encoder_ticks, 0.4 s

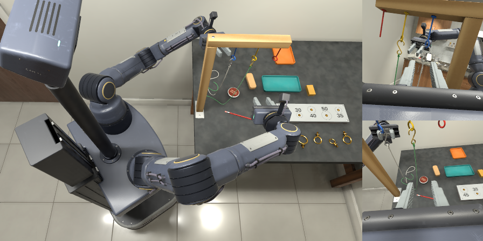R joints 35 10 21 95 39 58 87, 512 -231 356, 48 70 -53, 83 -56 1, 34. L joints 31 104 119 71 144 -75 -53, 541 17 351, -22 -94 26, -95 27 15, 29. Torso joints 519. Base. Camera 14 -424 1103, 26 35 -90, 82 -56 2
2447,2162,2289,3126,2487,2710,3041,34,2398,3233,3406,2854,3685,1199,1446,29,519,0,0,2048

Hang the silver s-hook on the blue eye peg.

2447,2162,2289,3126,2487,2710,3041,34,2286,3098,3391,2550,3677,930,1334,69,519,0,0,2048
